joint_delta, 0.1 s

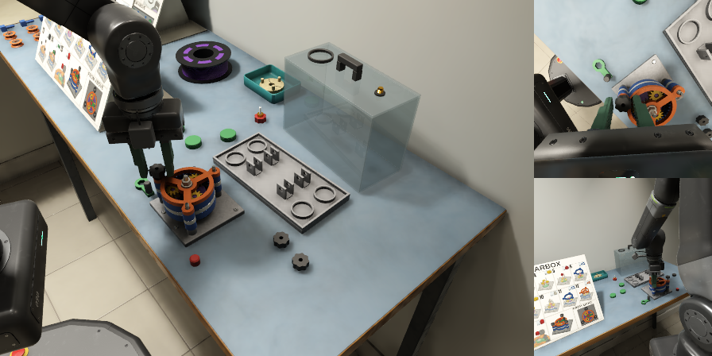R joints -17 22 114 0 43 -60, 394 35 86, 0 0 -100, 97 -22 0, 32. Torso joints 458. Base. Camera 407 -542 567, 22 70 -68, 95 -31 -1

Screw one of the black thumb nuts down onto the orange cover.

R501500500500501204500 B500500500
